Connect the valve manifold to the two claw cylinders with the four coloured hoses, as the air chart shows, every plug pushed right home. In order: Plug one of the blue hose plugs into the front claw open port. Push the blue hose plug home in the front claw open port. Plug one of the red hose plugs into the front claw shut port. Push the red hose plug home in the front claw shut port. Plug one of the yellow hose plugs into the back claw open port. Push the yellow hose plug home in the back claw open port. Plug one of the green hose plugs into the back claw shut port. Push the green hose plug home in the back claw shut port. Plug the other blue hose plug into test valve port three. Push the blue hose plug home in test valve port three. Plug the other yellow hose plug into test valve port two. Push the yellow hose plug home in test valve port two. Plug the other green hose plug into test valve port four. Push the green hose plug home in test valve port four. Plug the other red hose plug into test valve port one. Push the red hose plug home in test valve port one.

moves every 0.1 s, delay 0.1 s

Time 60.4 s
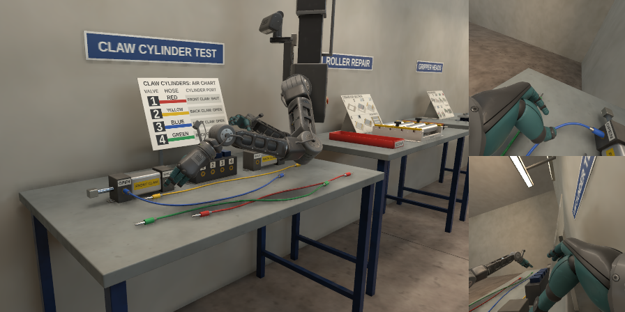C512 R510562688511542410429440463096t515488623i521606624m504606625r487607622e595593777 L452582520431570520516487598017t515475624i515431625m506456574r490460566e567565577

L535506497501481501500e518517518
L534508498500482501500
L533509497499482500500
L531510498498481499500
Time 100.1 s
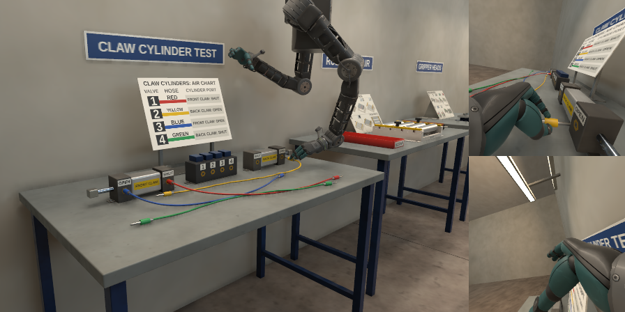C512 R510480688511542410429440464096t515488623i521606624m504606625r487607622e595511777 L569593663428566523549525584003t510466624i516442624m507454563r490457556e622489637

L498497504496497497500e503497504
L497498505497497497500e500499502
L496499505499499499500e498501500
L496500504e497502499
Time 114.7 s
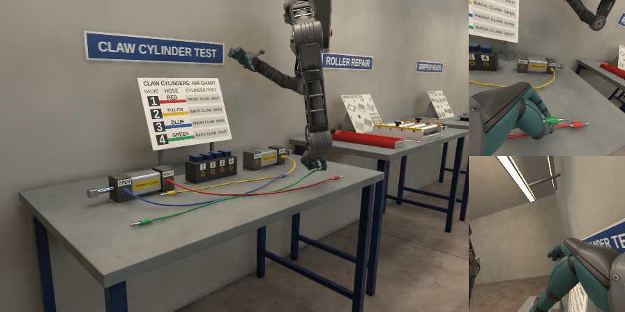C512 R510480688511542410429440464096t515488623i521606624m504606625r487607622e595511777 L585586591556571543566494425003t515467624i516442625m507456567r490460558e562468567

L484485512499482498500m500500497
L484487513499482498500m500499498r500499499
L484490513499482499500t503487496i502513495m500499498e496489496
L483491514500482499500
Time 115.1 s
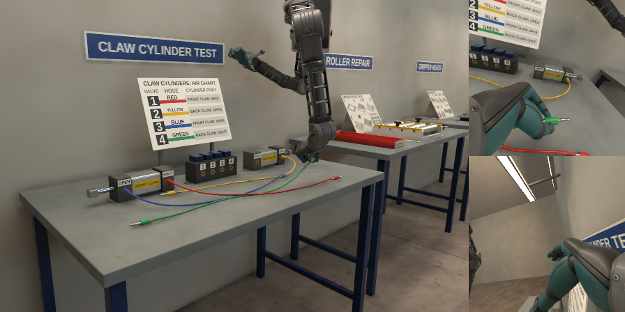C512 R510480688511542410429440464096t515488623i521606624m504606625r487607622e595511777 L577579597543570557585490448004t515467624i516442626m507455563r490458556e560459563

L482493515500482499500r500499499
L484494514500482499500
L484496515500482500500
L483497516500482500500
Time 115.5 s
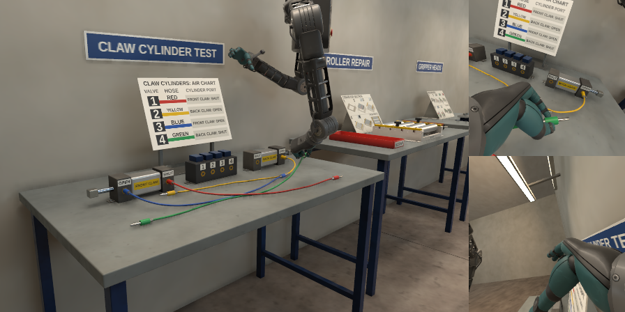C512 R510480688511542410429440464096t515488623i521606624m504606625r487607622e595511777 L570577603529570565595488470004t516467624i516442625m507455562r490457556e560456562

L482498516500482500500
L483499515500482500500
L483500516500482501500
L483502516500482501500
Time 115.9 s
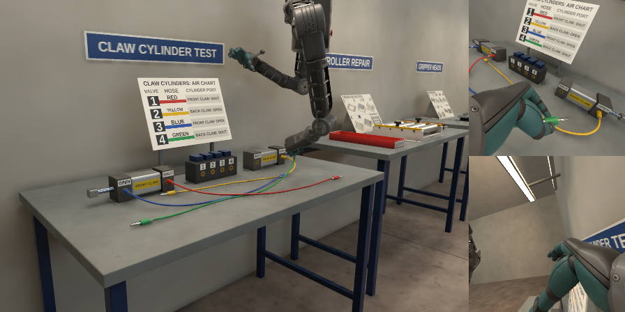C512 R510480688511542410429440464096t515488623i521606624m504606625r487607622e595511777 L561576611509570571599489499004t516467624i516442625m507455562r490457555e562456562

L483503516499482501500
L483504516499482502500
L484506516499482502500
L484508517499482502500
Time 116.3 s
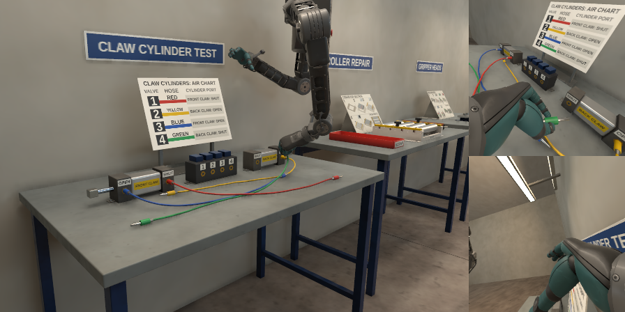C512 R510480688511542410429440464096t515488623i521606624m504606625r487607622e595511777 L553578618488571569596491526004t516467624i516442625m507455562r490457555e568461564

L484510517499482502500
L484512517498482502500
L484515517498482502500
L484517517498483502500t504485495i502514495
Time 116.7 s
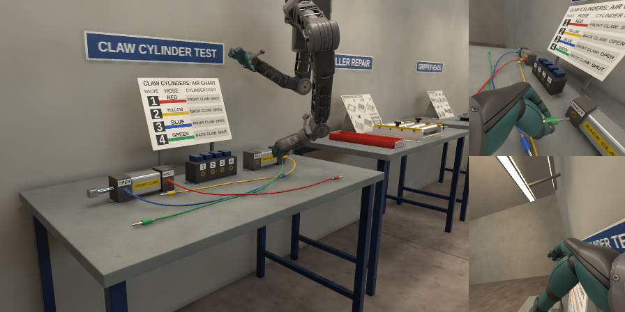C512 R510480688511542410429440464096t515488623i521606624m504606625r487607622e595511777 L545583625468572562586494551004t516467624i516442625m507455562r490457555e577470569

L487519515498485502500
L489519512498487502500t503486496i501512496
L492517509498490501500
L494514507498492501500
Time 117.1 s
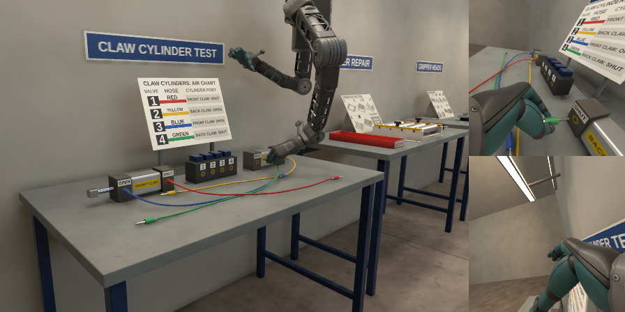C512 R510480688511542410429440463096t515488623i521606624m504606625r487607622e595511777 L540591630455572553575498566004t516466624i516441626m507455562r490457555e584481578

L497508503i502513495
L500503501t503486495i503515494
Lt503487496i502513495
hold
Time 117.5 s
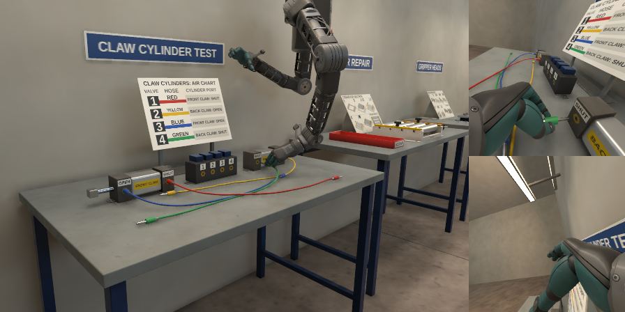C512 R510480688511542410429440464096t515488623i521606624m504606625r487607622e595511777 L539593631453572550572499569003t516466624i516441625m507455562r490457555e586483580

L500500501
hold
hold
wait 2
L499500501500499499500
